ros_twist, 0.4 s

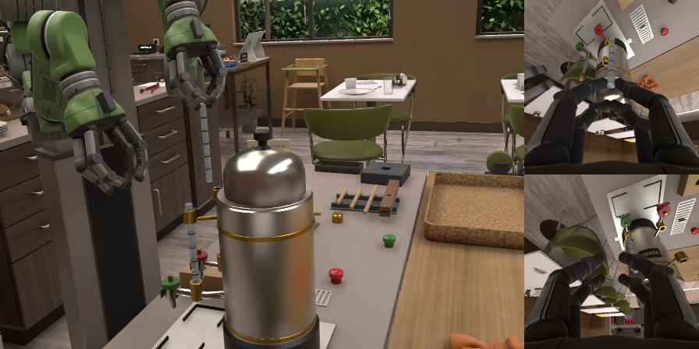R 501 -264 1080, 43 8 -90, -17 99 0, 20, tips 18 -18 146, 18 18 147, -18 17 146, -18 -18 146. L 479 -64 1178, 41 -9 -91, 22 98 1, 7, tips 19 11 146, 18 -13 146, -18 -7 146, -18 4 146. Base. Camera 1249 -677 1331, -69 67 -29, 71 71 -5

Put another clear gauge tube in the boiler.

right_twist: {linear: {x: 0.002, y: -0.002, z: -0.001}, angular: {x: 0.00, y: 0.00, z: 0.00}}
right_gripper: {position: 0.020}
right_thumb: {thumb_x: 0.000, thumb_y: 0.000, thumb_z: 0.000}
right_index: {index_x: 0.000, index_y: 0.000, index_z: 0.000}
right_middle: {middle_x: 0.000, middle_y: 0.000, middle_z: 0.000}
right_ring: {ring_x: 0.000, ring_y: 0.000, ring_z: 0.000}
left_twist: {linear: {x: 0.134, y: -0.066, z: 0.029}, angular: {x: 0.00, y: 0.00, z: 0.27}}
left_gripper: {position: 0.000}
left_thumb: {thumb_x: 0.000, thumb_y: -0.012, thumb_z: -0.004}
left_index: {index_x: 0.000, index_y: 0.018, index_z: -0.007}
left_middle: {middle_x: 0.000, middle_y: 0.016, middle_z: -0.008}
left_ring: {ring_x: 0.000, ring_y: -0.017, ring_z: -0.009}
cmd_vel: {linear: {x: 0.000, y: 0.000}, angular: {z: 0.000}}
